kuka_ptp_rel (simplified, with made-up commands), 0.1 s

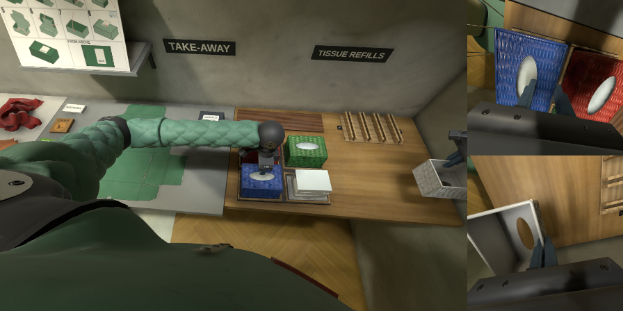R joints 25 61 -28 94 64 -91 95, 714 -599 175, 0 0 -100, 98 21 0, 2. L joints 43 34 -76 119 50 -96 3, 537 31 109, 0 1 -100, 97 25 0, 36. Torso joints 931. Base. Camera 129 16 825, 50 16 -85, 30 -95 -1

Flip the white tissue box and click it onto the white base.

R: PTP_REL {A1 -0.21, A2 -0.20, A3 0.46, A4 -0.04, A5 1.08, A6 0.01, A7 0.10}
R: GRIP(0.4)
L: PTP_REL {A1 -0.02, A2 -0.02, A3 -0.02, A4 -0.11, A5 -0.03, A6 0.07, A7 -0.06}
L: GRIP(19.9)
